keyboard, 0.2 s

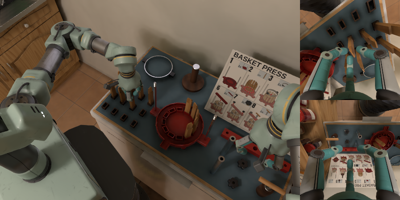R 268 627 220, 0 100 0, -43 0 91, 44, tips 0 -30 146, 26 15 146, -26 15 147. L -102 857 558, 0 100 0, -83 0 56, 22, tips 0 27 147, 13 -8 147, -13 -8 147. Base. Camera 990, -2 85 52, 100 3 0

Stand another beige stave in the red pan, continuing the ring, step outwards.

L> f3 w1
